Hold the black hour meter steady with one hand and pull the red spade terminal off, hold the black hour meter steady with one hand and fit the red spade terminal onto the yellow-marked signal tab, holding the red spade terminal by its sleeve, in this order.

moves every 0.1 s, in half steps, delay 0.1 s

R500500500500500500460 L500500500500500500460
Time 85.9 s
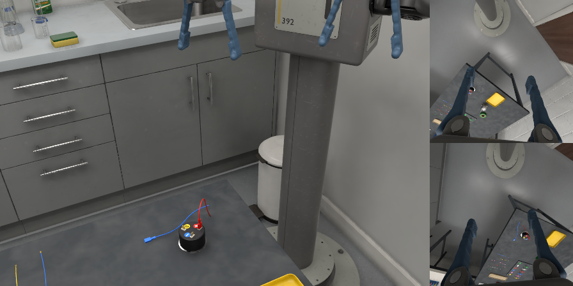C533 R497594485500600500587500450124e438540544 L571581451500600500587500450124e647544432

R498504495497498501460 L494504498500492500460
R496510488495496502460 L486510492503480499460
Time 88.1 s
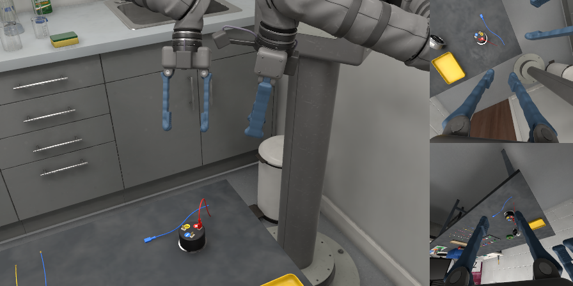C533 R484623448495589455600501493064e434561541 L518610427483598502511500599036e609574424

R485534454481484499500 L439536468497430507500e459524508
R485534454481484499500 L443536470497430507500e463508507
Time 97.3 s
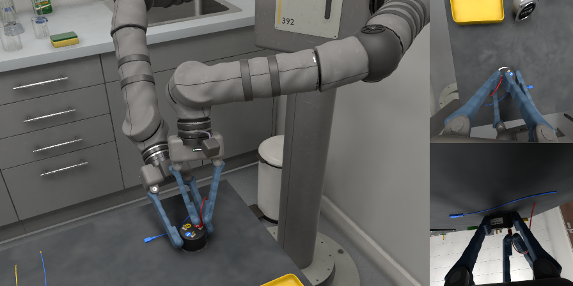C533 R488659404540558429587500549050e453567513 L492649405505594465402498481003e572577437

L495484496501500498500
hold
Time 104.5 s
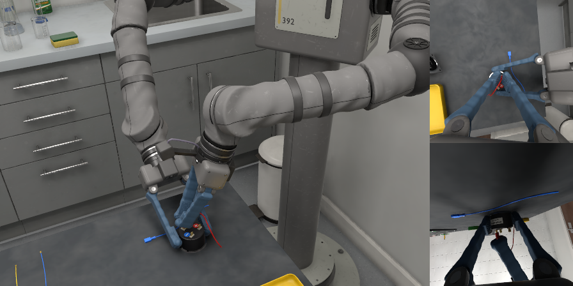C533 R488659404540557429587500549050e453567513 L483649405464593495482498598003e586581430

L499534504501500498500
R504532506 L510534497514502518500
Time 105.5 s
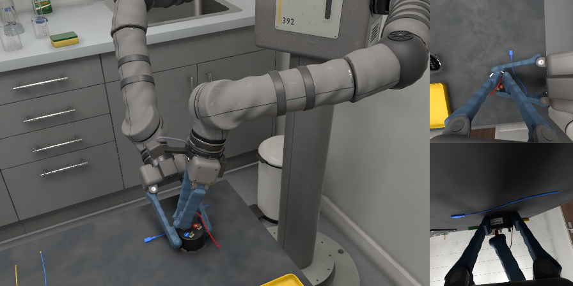C533 R488659404540557428587500549050e452568513 L482650405471595490481505598003e582578432

L515532493519502522500
L515532493
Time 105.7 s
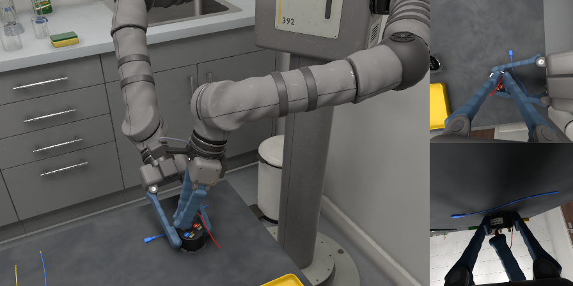C533 R488659404540558429587501549050e453567513 L483650405467594492481502598003e584580431

L510534497504500500500
R502532507 L504536501496498488500
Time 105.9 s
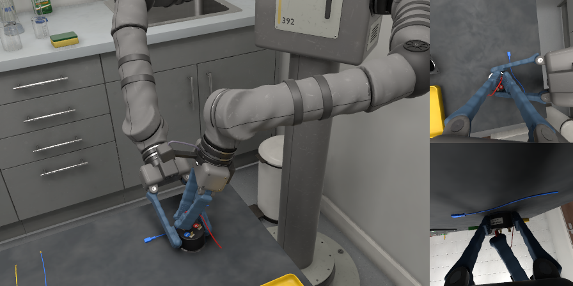C533 R488659404539558429587501549050e453567513 L483650405460592497483495598003e589583429

L501536503495498485500
L501536503
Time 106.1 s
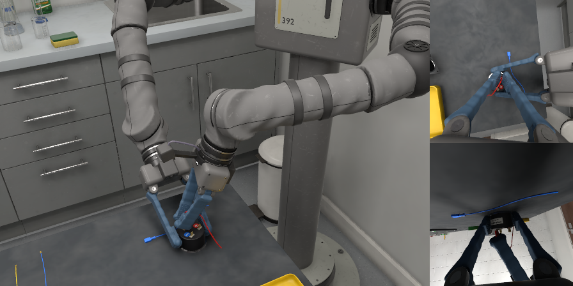C533 R488659404540558429587501549050e453567513 L483650405461592496482497598003e588582430

hold
R502532505
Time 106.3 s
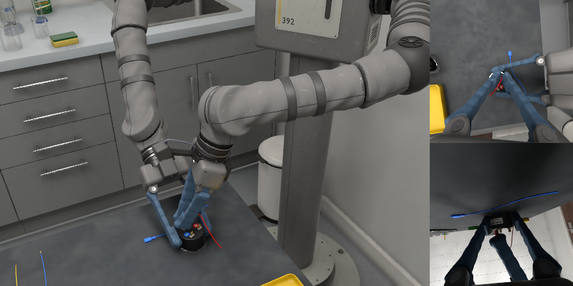C533 R488659404540558429587501549050e453567513 L483650405464593494481500598003e586581430

L504536501501500496500
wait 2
L499504497
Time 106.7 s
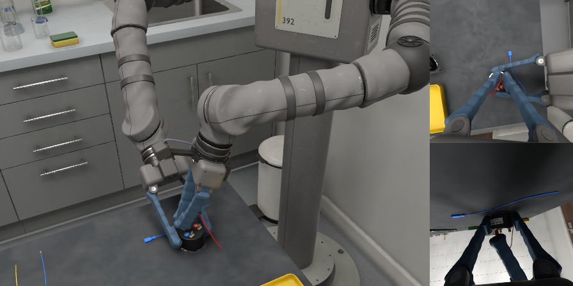C533 R488659404540558429587500549050e453567513 L483650405465593493481500598003e586581430

L498504499
L498500499
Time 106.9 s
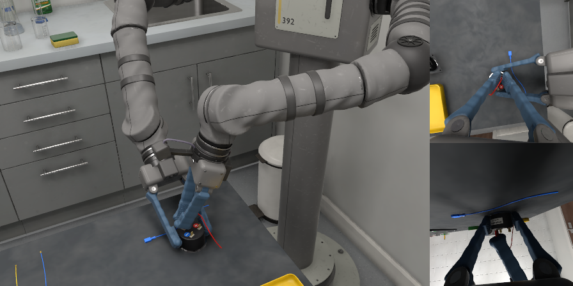C533 R488659404540558429587501549050e453567513 L483650405465593494481500598003e586580430

L498492499
hold
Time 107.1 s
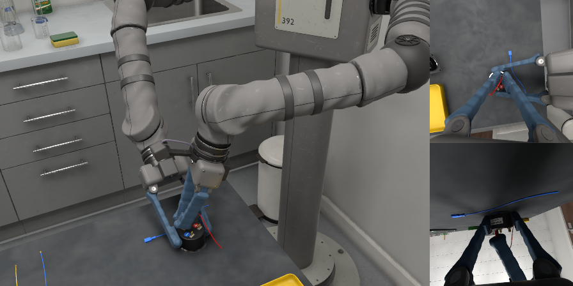C533 R488659404540558429587501549050e453567513 L483650405466594494481500598003e585580430

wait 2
L498494499500500500514
L498498499
hold
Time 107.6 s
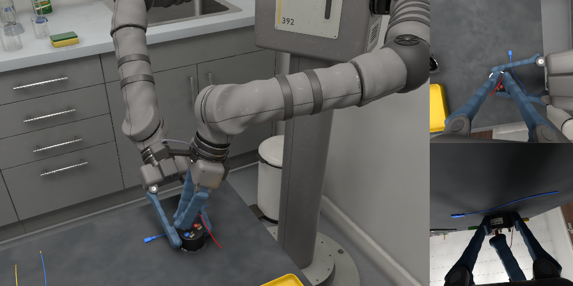C533 R488659404540558429587501549050e453567513 L483650405467594494481500598003e585580431

hold
hold
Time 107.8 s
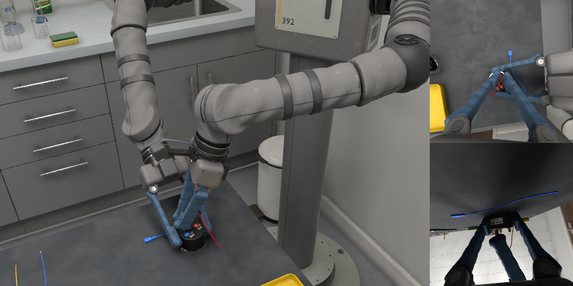C533 R488659404540558429587501549050e453567513 L482650405466594494481500598014e585580431

hold
hold
R502530505 L501502498
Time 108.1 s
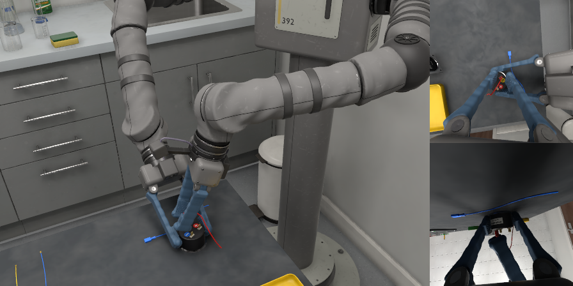C533 R488659404540558429587501549050e453567513 L482650405466594494481500598020e585580431

R503526503 L503492499
R501520503 L509476499
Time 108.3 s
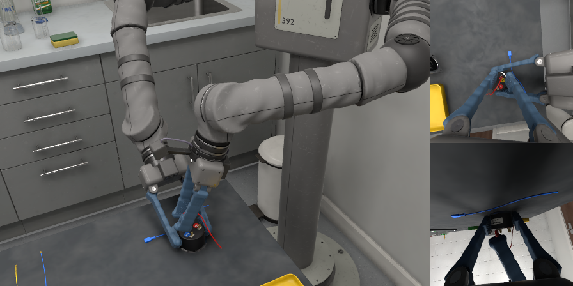C533 R488659404540558429587501549050e453567513 L483650405466594494481500598020e585580431

R502512501 L519446501
R503506499504500501518 L526420504
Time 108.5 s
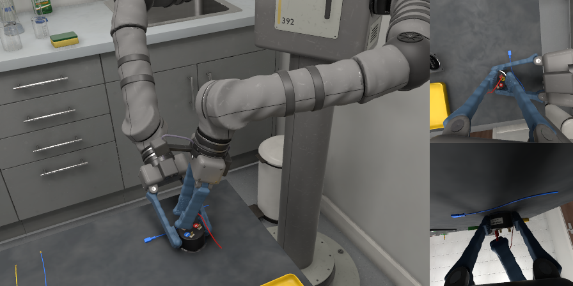C533 R488659404540558429587501549050e453567513 L484647405466594494481500598020e585579430

R501504498 L530400505
L532398506
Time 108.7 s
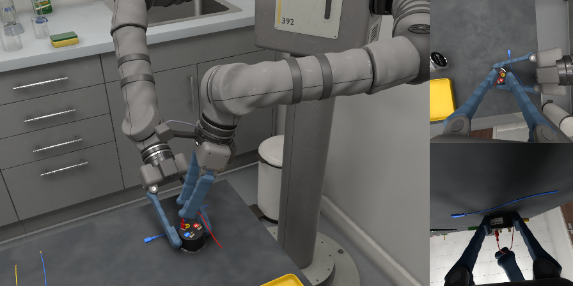C533 R488659404540558429587501549050e453567513 L486639406466594494481500598020e589575429

R501502498 L528416504
L520440503
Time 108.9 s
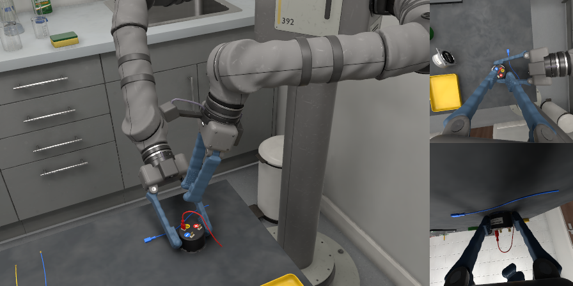C533 R488660404540559429587501549059e453566512 L489630406466594494481500598020e592569427

L510468502
R500500500
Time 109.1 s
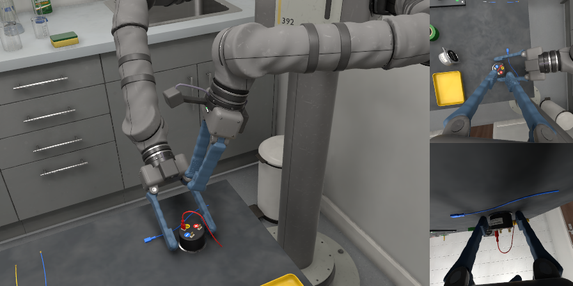C533 R488660404540559430587500549068e454566512 L491625406466594494481500598020e594566427

hold
R499500502 L500500500
